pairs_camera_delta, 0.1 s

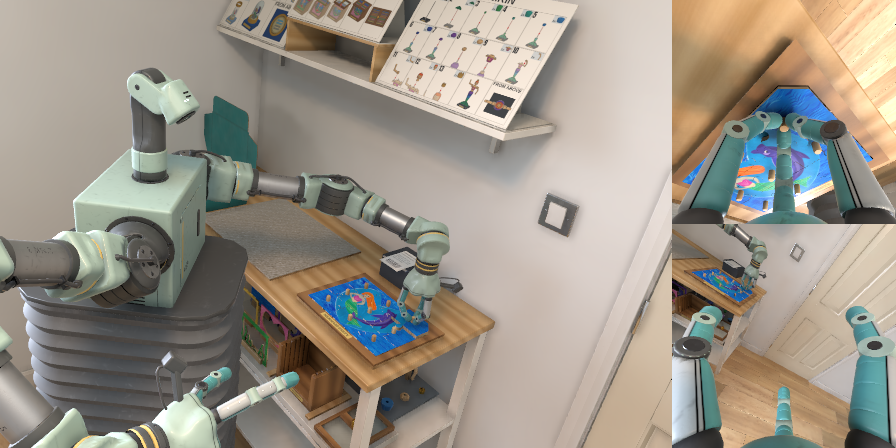R -106 249 748, 67 -6 74, 70 38 -61, 142, tips 0 -82 147, 71 41 147, -71 41 147. L 208 249 1470, -13 89 43, 38 45 -81, 6, tips 0 10 146, 9 -6 146, -11 -6 146. Base. Camera 1710, 12 -89 -44

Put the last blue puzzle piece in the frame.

R: position x=+0 y=+0 z=+0 rotation rx=+0.0 ry=+0.0 rz=+0.1 | L: position x=+0 y=+8 z=+4 rotation rx=-0.1 ry=+0.1 rz=+0.1 grip=-6 thumb thumb_x=+0 thumb_y=-12 thumb_z=-6 index index_x=-15 index_y=+9 index_z=-9 middle middle_x=+15 middle_y=+8 middle_z=-9
